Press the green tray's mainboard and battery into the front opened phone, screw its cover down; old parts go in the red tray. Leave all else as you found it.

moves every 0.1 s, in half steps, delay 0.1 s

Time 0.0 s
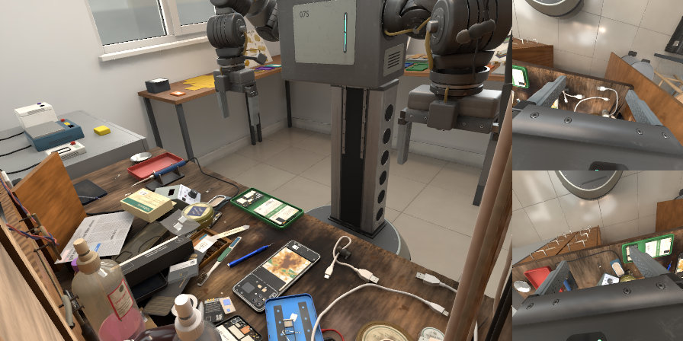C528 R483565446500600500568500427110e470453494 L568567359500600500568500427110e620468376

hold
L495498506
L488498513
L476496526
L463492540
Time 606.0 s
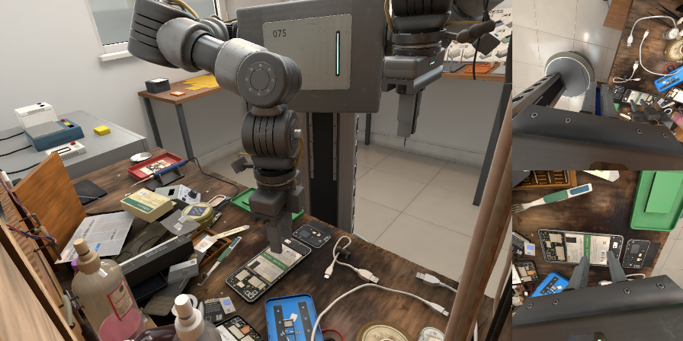C528 R502597360500600500544500590040e458505397 L559554372500600500427500432008e618468363

R531498528500424500528e518480501
R532498527500426500500e521482501
R532498527500426500500e523478502
R532498527500426500500
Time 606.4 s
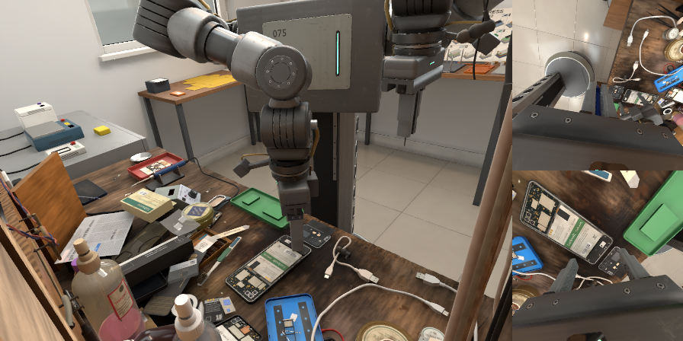C528 R509597366500600500492500600076e462501397 L559555372500600500427500432008e618468363

R532496527501426499500
R528498523500434500500
R522498520500444500500
R518500516500458500500
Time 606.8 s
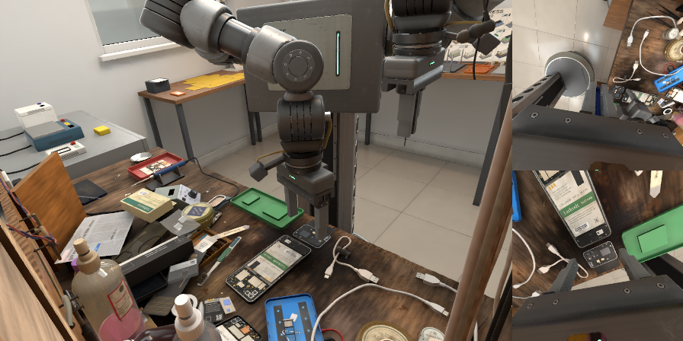C528 R515597371500600500445500584076e467497397 L559554372500600500427500432008e618468363

R512498511500474500500
R506500505500488500500
hold
R500500500
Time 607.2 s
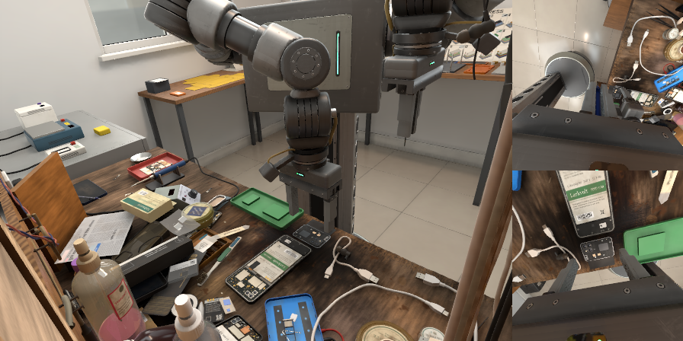C528 R517596373500600500432500573076e469495397 L559554372500600500427500432008e618468363

hold
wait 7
R500506500
R500514500
R500524500
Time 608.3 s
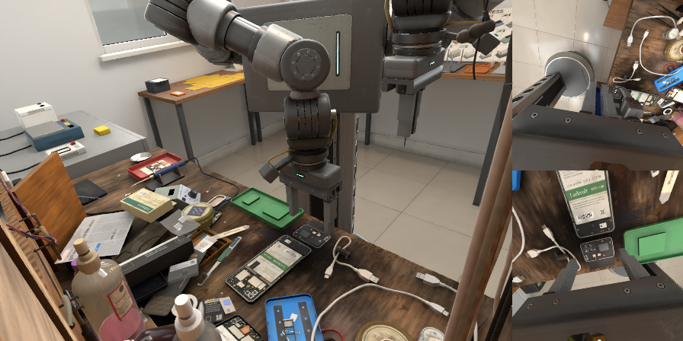C528 R517598373500600500432500573076e469497397 L559554372500600500427500432008e618468363

R500530500
R500532500
R499532501
R500524500e506512497
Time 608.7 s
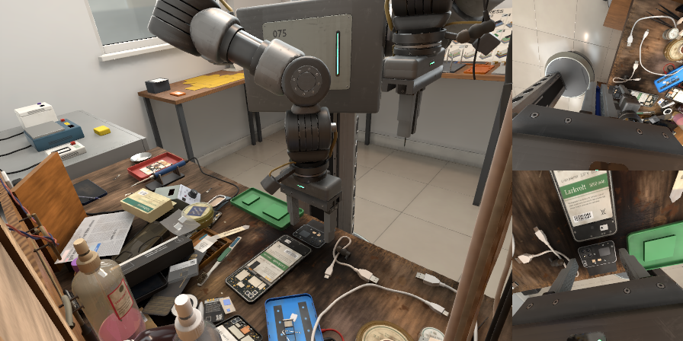C528 R517603372500600500432500573076e470500396 L559555372500600500427500432008e618468363

R500516500
R500508500
R501506501
hold
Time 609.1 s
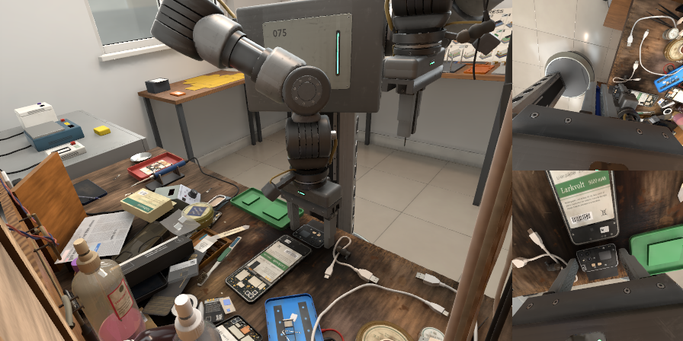C528 R517606372500600500432500573076e471502396 L559554372500600500427500432008e618468363

hold
R501506501500500500482
hold
hold
R499506501
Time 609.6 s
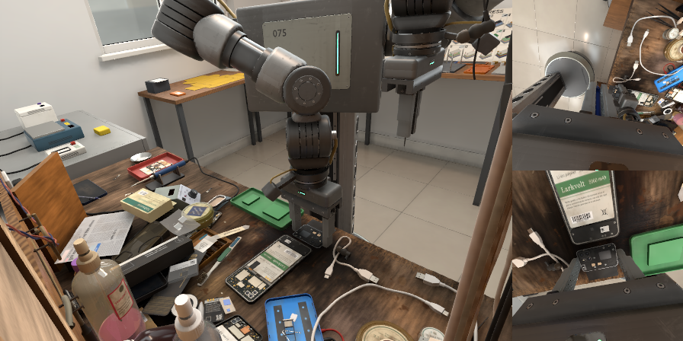C528 R517606372500600500432500573066e471502396 L559555373500600500427500432008e618468363

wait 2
R499504501
hold
R499500501
R499498501
R500492500
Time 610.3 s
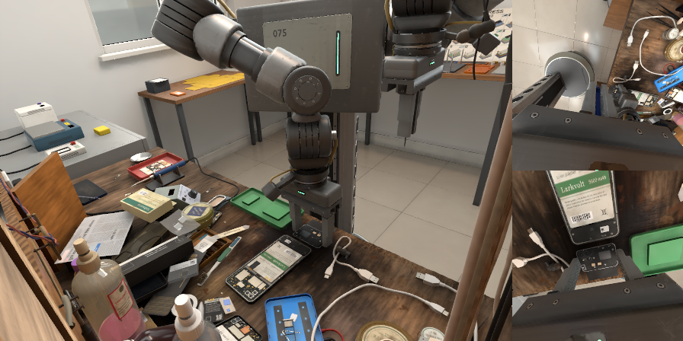C528 R517606372500600500432500573065e471502396 L559555372500600500427500432008e618468363

R500486500
R500480500
R499474501
R500472500
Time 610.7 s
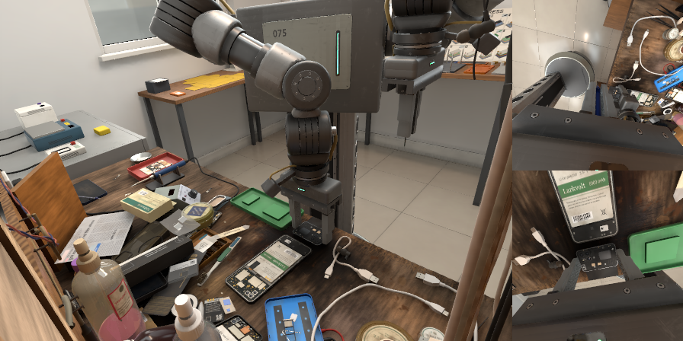C528 R517604372500600500432500573065e471500396 L559554372500600500427500432008e618468363

R500472500
R500478500
R500484500
R500492500
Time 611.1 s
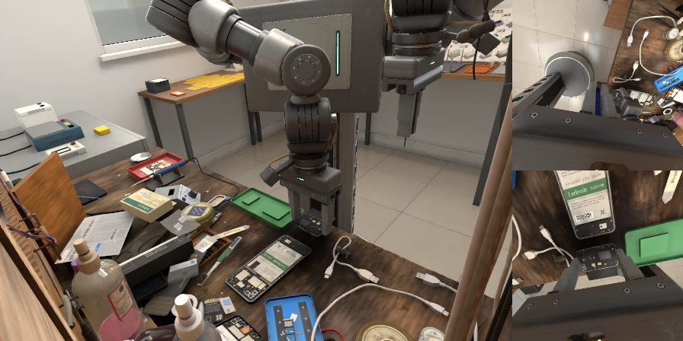C528 R517598373500600500432500573065e470497397 L559554372500600500427500432008e618468363

hold
hold
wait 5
R491500492
R480500484
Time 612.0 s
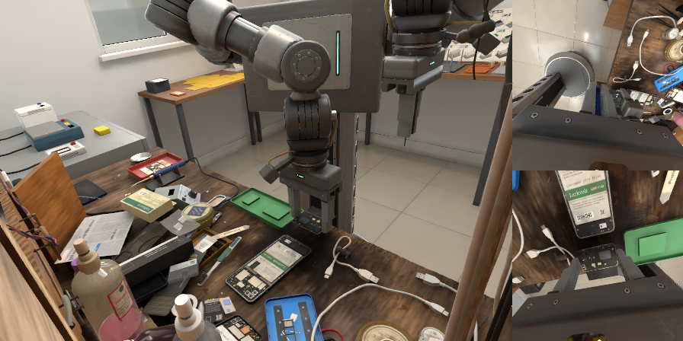C528 R517597372500600500432500573065e470496397 L559554372500600500427500432008e618468363

R462502470
R447502457
R434502445
R427502438e476502502
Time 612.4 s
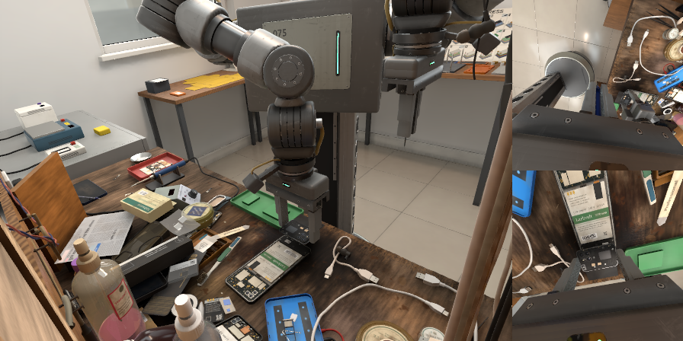C528 R508597365500600500432500573065e466496397 L559554372500600500427500432008e618468363

R430502441e482502502
R438500449
R457500463
R472500477500502500500
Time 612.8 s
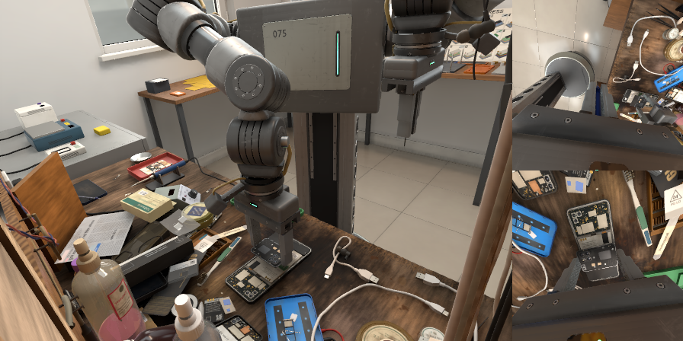C528 R495598354500600500432500573065e462497398 L559555372500600500427500432008e618468363

R485500489
hold
hold
hold
hold
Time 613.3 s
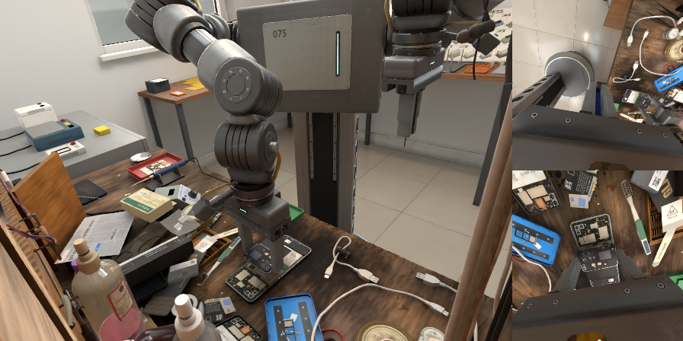C528 R492598352500600500432500574065e461498398 L559555372500600500427500432008e618468363

hold
R500500500
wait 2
R496502496
R490504491e493512499
R481506482e493522496
R474510476e490528496
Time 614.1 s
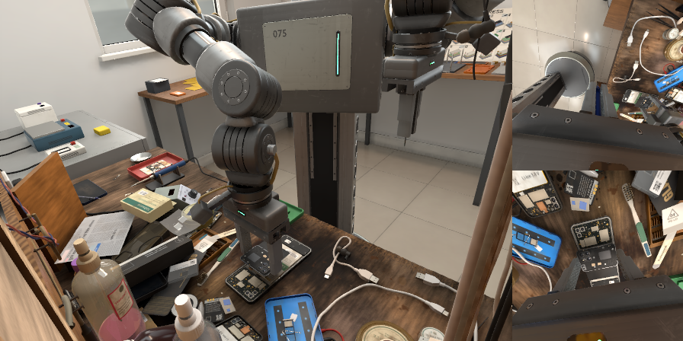C528 R491599350500600500432500574065e460499397 L559555372500600500427500432008e618468363

R472514474
R475516477
R482514484499500501500
R490514491
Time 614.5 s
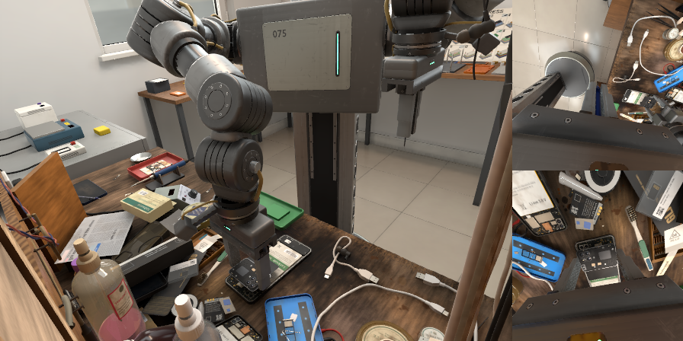C528 R485602345500600500432500574065e460505396 L559555372500600500427500432008e618468363

R496510496
R499506499
hold
hold
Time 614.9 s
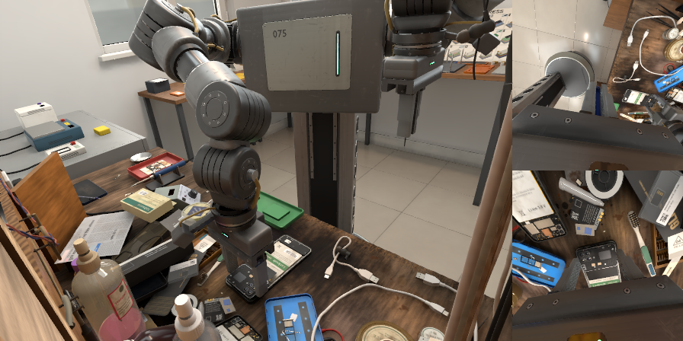C528 R485603345500600500432500574065e460506396 L559555372500600500427500432008e618468363

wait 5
R500500500
hold
hold
R500502500e499510499
Re493516499
R500504500
R500504500
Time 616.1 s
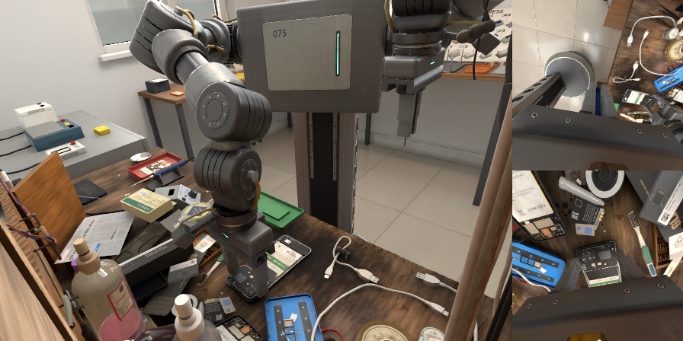C528 R485604345500600500432500574065e460508396 L559554372500600500427500432008e618468363

hold
R500502500
hold
hold
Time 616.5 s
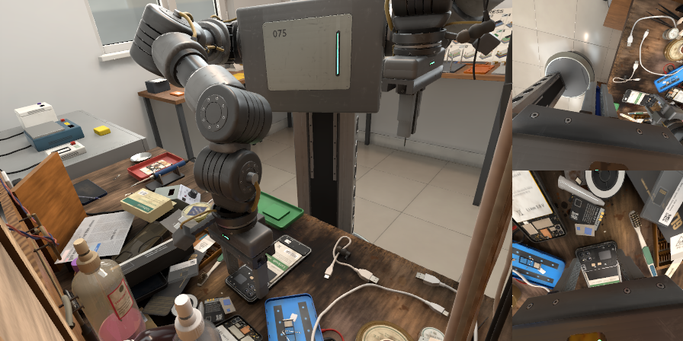C528 R485604344500600500433500574065e460509396 L559555372500600500427500432008e618468363

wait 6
R500502500500500500510
R500502500500500500505
hold
hold
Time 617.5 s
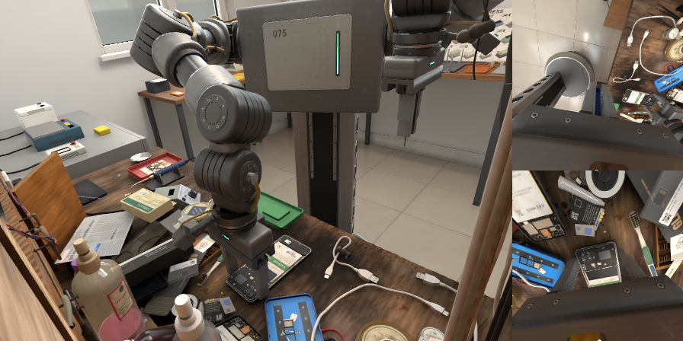C528 R485604344500600500432500574076e460509396 L559554372500600500427500432008e618468363

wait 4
R500500500
R500498500
R500492500
R500486500
R500484500
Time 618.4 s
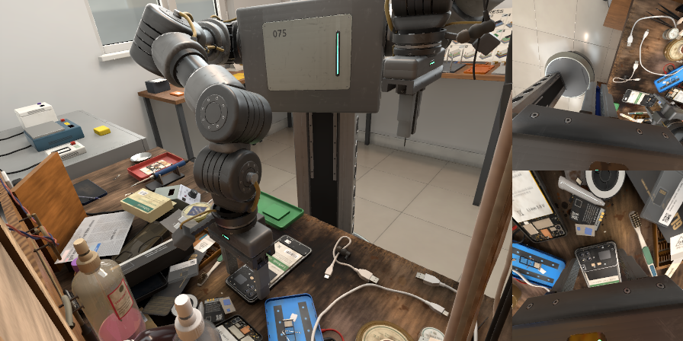C528 R485604344500600500432500574070e460509396 L559555372500600500427500432008e618468363

R500484500
R500486500
R500490500
hold
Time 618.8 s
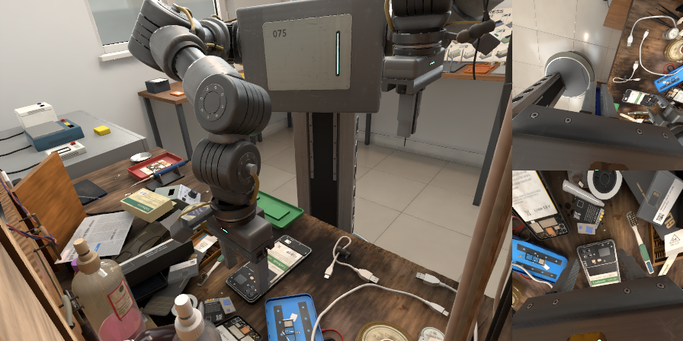C528 R485601344500600500432500574070e459506396 L559554372500600500427500432008e618468363

hold
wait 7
R499500501500500500460
R497500503500500500460
R497500503500500500460
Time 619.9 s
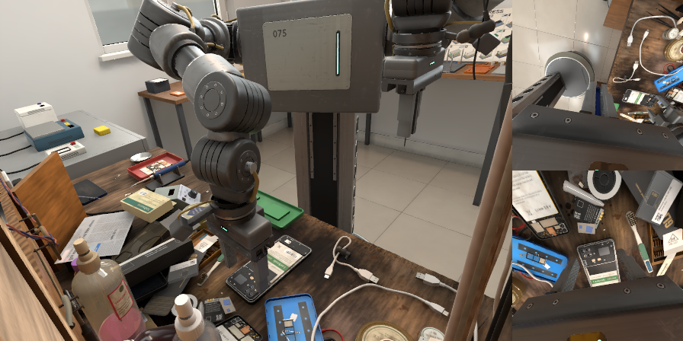C528 R485600345500600500432500574067e459506396 L559555372500600500427500432008e618468363

R497500503500500500460
R497502503500500500460
R497502503500500500462
R497502503
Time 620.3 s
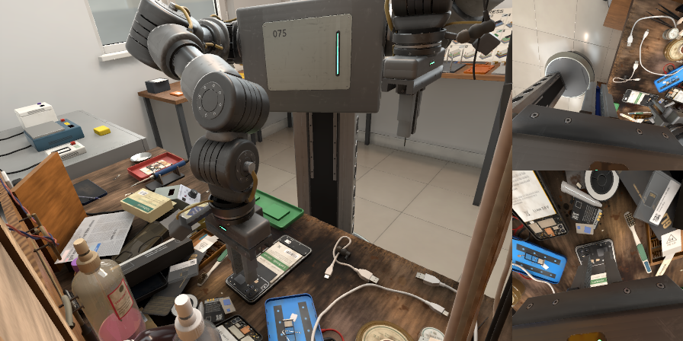C528 R484600345500600500432500574016e458506396 L559555372500600500427500432008e618468363

R497502503
R497502503
R497502503
R497504503
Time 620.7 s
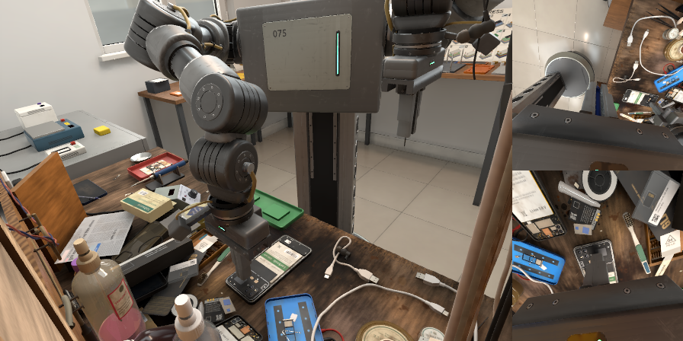C528 R484601346500600500432500574000e458506396 L559555372500600500427500432008e618468363

R497508503
R499512501
R500512500
R500512500
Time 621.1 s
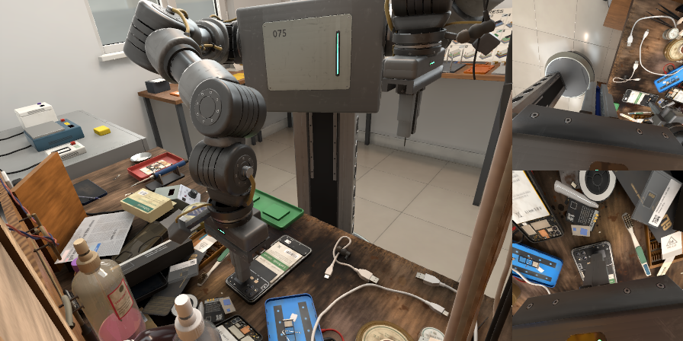C528 R483603346500600500433500574000e457507396 L559554372500600500427500432008e618468363

R500508500
hold
R500504500
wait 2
R500506500
R500508500
R500510500
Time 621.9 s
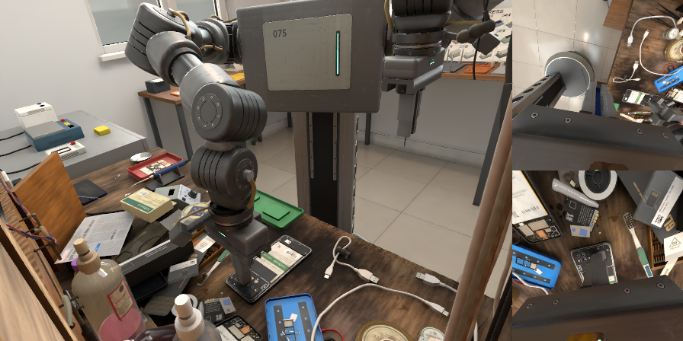C528 R483604346500600500433500574000e457508396 L559554373500600500427500432008e618468363

R500514500
R500516500
R500518500
hold
hold
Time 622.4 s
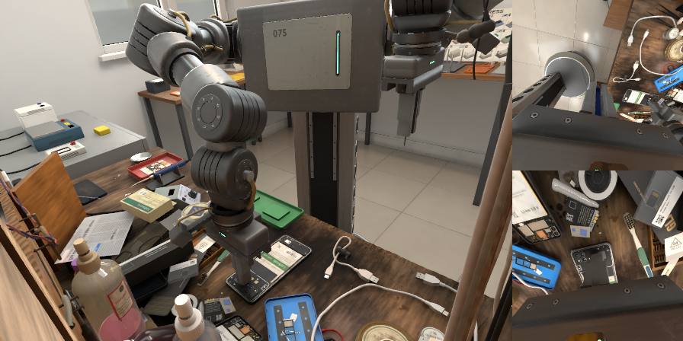C528 R483604346500600499433500574000e457509396 L559554373500600500427500432008e618468363

hold
R500514500
R500510500
R500504500
R501498501 L497500497500502500500
R501490501 L487506496500508500500
R500480503 L474514493500518500500
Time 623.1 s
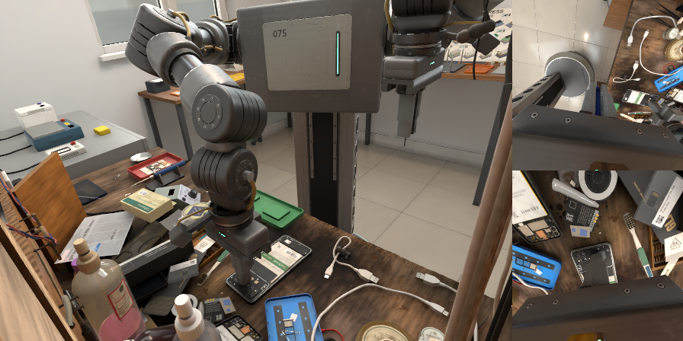C528 R483604346500600500432500574000e457508396 L559555372500600500427500432008e618468363

R496474513 L451528485500532500500
R493472529 L430540476500546500500
R491470554 L408552470500560500500
R486470577 L397558467499568501500e391534473
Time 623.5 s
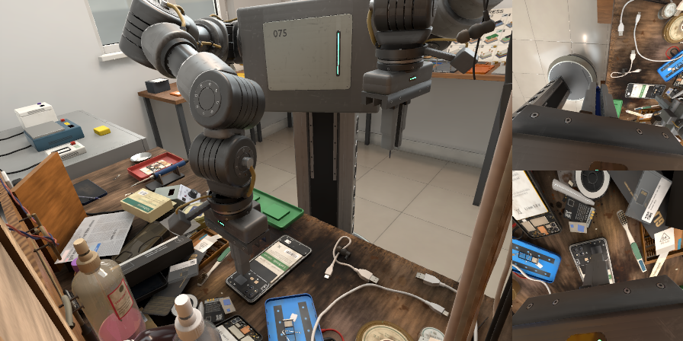C528 R483599349500600500432500574000e454504397 L550560369500600500414500449008e608471359

R484472600e422462534 L392560466499572501500e385536481
R483474615e421464539 L390560466499574501500e386538488
R482476622e424468541 L391562465499574501500e388542495
R481478624e431472542 L390564463499574501500
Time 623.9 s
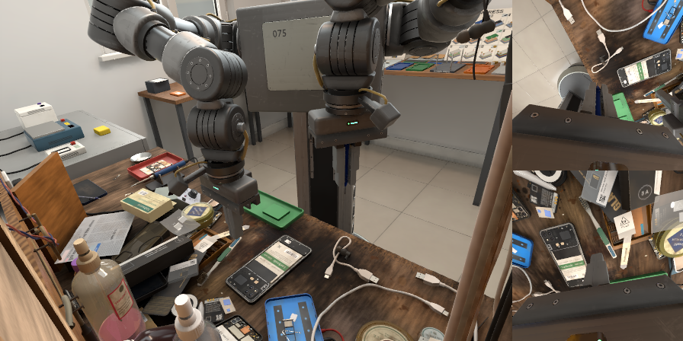C528 R480594367500600499433500574000e439497404 L528572362501600501400501497008e584479354

R480478625e439474542 L392562463499574501500
R482478622e446474540 L392560466499572501500
R485480611 L401554469497566503500
R485482595 L417546472497556503500
